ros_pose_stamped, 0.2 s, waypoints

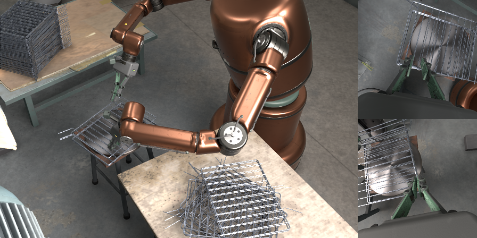R 735 -31 513, 42 32 -85, 61 -80 0, 3. L 776 252 520, 25 -34 -90, -80 -60 0, 26. Camera 841 1375 1785, -20 -68 -71, -97 25 3
right_pose: {position: {x: 0.7351, y: -0.0313, z: 0.5127}, orientation: {x: -0.911, y: -0.307, z: -0.259, w: 0.089}}
right_gripper: {position: 0.0031}
left_pose: {position: {x: 0.7758, y: 0.2518, z: 0.5196}, orientation: {x: 0.874, y: -0.435, z: 0.195, w: 0.100}}
left_gripper: {position: 0.0265}

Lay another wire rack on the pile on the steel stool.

right_pose: {position: {x: 0.7346, y: -0.0302, z: 0.5131}, orientation: {x: -0.912, y: -0.305, z: -0.259, w: 0.090}}
right_gripper: {position: 0.0000}
left_pose: {position: {x: 0.7762, y: 0.2514, z: 0.5195}, orientation: {x: 0.874, y: -0.433, z: 0.196, w: 0.101}}
left_gripper: {position: 0.0117}
